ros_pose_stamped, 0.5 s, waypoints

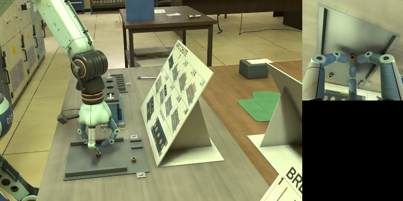R 402 -339 31, 0 0 -100, 21 98 0, 24, tips 0 -20 133, 17 10 132, -17 10 132. Base. Camera 448 -1238 530, 12 92 -37, 99 -14 -3
pose: {position: {x: 0.4018, y: -0.3395, z: 0.0315}, orientation: {x: 0.104, y: 0.995, z: -0.001, w: 0.001}}
gripper: {position: 0.0237}
thumb: {thumb_x: 0.0000, thumb_y: -0.0200, thumb_z: 0.1326}
index: {index_x: 0.0174, index_y: 0.0096, index_z: 0.1321}
middle: {middle_x: -0.0169, middle_y: 0.0099, middle_z: 0.1323}
base: {forward: 0.0000, left: 0.0000, turn_left: 0.000}

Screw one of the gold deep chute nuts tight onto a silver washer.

pose: {position: {x: 0.4017, y: -0.3396, z: 0.0039}, orientation: {x: 0.095, y: 0.995, z: -0.002, w: 0.001}}
thumb: {thumb_x: 0.0000, thumb_y: -0.0204, thumb_z: 0.1326}
index: {index_x: 0.0167, index_y: 0.0095, index_z: 0.1313}
middle: {middle_x: -0.0171, middle_y: 0.0101, middle_z: 0.1324}
base: {forward: -0.0001, left: 0.0000, turn_left: 0.000}
